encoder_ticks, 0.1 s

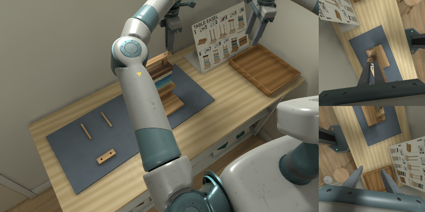R joints 104 50 -86 89 -81 105 145, 633 -365 390, 0 0 -100, 97 -25 -1, 69. L joints 106 3 -98 54 -73 93 139, 733 -7 373, 1 0 -100, -100 1 -1, 13. Torso joints 772. Base. Camera 11 326 1061, 53 -21 -82, -37 -93 -1
3234,2621,1065,3062,1127,3238,3697,69,3255,2086,934,2658,1214,3110,3632,13,772,0,0,2048

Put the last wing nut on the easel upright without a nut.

3234,2621,1065,3062,1127,3238,3698,69,3255,2093,934,2667,1212,3106,3634,0,772,0,0,2048
